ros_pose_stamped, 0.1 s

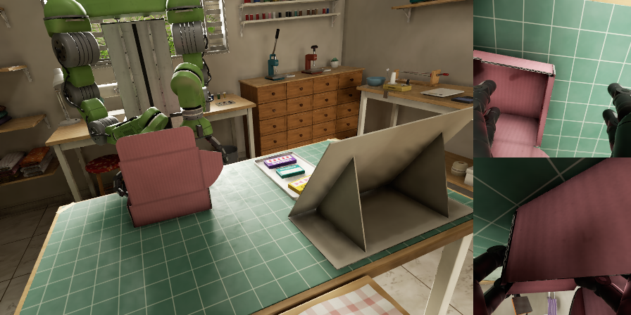R 476 -69 45, 61 -35 -71, 50 87 0, 50, tips 18 -32 132, 18 33 132, -18 33 132, -18 -33 132. L 443 141 99, 1 1 -100, -19 98 0, 126, tips 18 74 147, 18 -74 146, -18 -74 146, -18 74 146. Base. Camera 1206 88 453, -89 19 -41, 25 96 -9
right_pose: {position: {x: 0.4764, y: -0.0689, z: 0.0450}, orientation: {x: 0.240, y: 0.892, z: -0.099, w: 0.370}}
right_gripper: {position: 0.0496}
right_thumb: {thumb_x: 0.0185, thumb_y: -0.0323, thumb_z: 0.1321}
right_index: {index_x: 0.0184, index_y: 0.0333, index_z: 0.1315}
right_middle: {middle_x: -0.0184, middle_y: 0.0328, middle_z: 0.1319}
right_ring: {ring_x: -0.0184, ring_y: -0.0333, ring_z: 0.1322}
left_pose: {position: {x: 0.4426, y: 0.1415, z: 0.0988}, orientation: {x: -0.097, y: 0.995, z: 0.003, w: 0.005}}
left_gripper: {position: 0.1261}
left_thumb: {thumb_x: 0.0180, thumb_y: 0.0741, thumb_z: 0.1470}
left_index: {index_x: 0.0184, index_y: -0.0743, index_z: 0.1462}
left_middle: {middle_x: -0.0184, middle_y: -0.0743, middle_z: 0.1464}
left_ring: {ring_x: -0.0184, ring_y: 0.0741, ring_z: 0.1464}
base: {forward: 0.0000, left: 0.0000, turn_left: 0.000}

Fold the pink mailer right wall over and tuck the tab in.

right_pose: {position: {x: 0.4765, y: -0.0689, z: 0.0448}, orientation: {x: 0.240, y: 0.892, z: -0.100, w: 0.370}}
right_gripper: {position: 0.0493}
right_thumb: {thumb_x: 0.0174, thumb_y: -0.0323, thumb_z: 0.1321}
right_index: {index_x: 0.0184, index_y: 0.0331, index_z: 0.1314}
right_middle: {middle_x: -0.0184, middle_y: 0.0324, middle_z: 0.1317}
right_ring: {ring_x: -0.0184, ring_y: -0.0333, ring_z: 0.1323}
left_pose: {position: {x: 0.4520, y: 0.1438, z: 0.0937}, orientation: {x: -0.077, y: 0.997, z: 0.010, w: 0.002}}
left_gripper: {position: 0.1255}
left_thumb: {thumb_x: 0.0184, thumb_y: 0.0743, thumb_z: 0.1465}
left_index: {index_x: 0.0184, index_y: -0.0742, index_z: 0.1464}
left_middle: {middle_x: -0.0184, middle_y: -0.0742, middle_z: 0.1465}
left_ring: {ring_x: -0.0184, ring_y: 0.0745, ring_z: 0.1463}
